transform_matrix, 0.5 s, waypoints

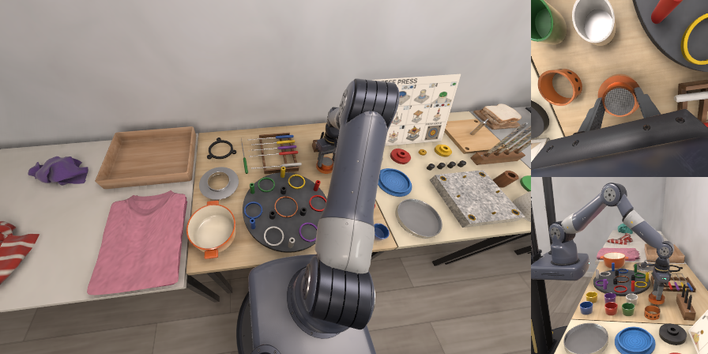R 571 -192 47, -9 -2 -100, -13 99 0, 55. Base. Head -7 54. Camera 14 144 765, 58 -7 -81, -12 -99 0
matrix: -0.987 -0.135 -0.092 0.571 -0.134 0.991 -0.016 -0.192 0.094 -0.004 -0.996 0.047; gripper: 0.055
base: 0.000 0.000 0.000
head: -0.120 0.949

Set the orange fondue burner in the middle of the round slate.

matrix: -0.987 -0.143 -0.077 0.464 -0.143 0.990 -0.009 -0.039 0.077 0.002 -0.997 0.102; gripper: 0.045
